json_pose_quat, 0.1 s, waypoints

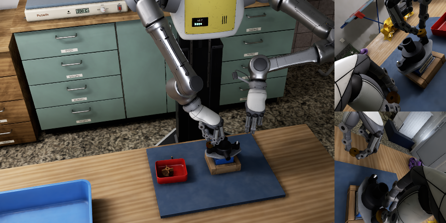R 607 -99 149, 1 1 -100, 52 86 1, 5, tips 17 40 133, 25 61 135, 7 62 134, -11 44 71. L 538 68 126, 0 0 -100, -96 28 0, 17, tips 16 -33 134, 26 -67 135, 7 -67 135, -11 -47 60. Base. Camera 1642 -367 1061, -80 9 -59, 13 99 -3
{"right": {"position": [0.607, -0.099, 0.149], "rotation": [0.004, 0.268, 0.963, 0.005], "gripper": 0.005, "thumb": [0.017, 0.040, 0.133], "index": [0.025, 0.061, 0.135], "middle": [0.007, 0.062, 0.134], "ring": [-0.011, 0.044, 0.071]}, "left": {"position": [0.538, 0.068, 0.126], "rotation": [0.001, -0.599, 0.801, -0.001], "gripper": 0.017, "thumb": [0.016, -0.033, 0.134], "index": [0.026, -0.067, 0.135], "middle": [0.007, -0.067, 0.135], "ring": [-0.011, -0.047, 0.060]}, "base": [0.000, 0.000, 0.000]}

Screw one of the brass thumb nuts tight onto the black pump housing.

{"right": {"position": [0.606, -0.100, 0.149], "rotation": [0.001, -0.047, 0.999, 0.001], "gripper": 0.000, "thumb": [0.018, 0.055, 0.128], "index": [0.024, 0.054, 0.132], "middle": [0.006, 0.054, 0.132], "ring": [-0.011, 0.044, 0.067]}, "left": {"position": [0.538, 0.069, 0.126], "rotation": [0.001, -0.599, 0.801, -0.003], "gripper": 0.002, "thumb": [0.016, -0.056, 0.126], "index": [0.023, -0.052, 0.130], "middle": [0.006, -0.057, 0.131]}}
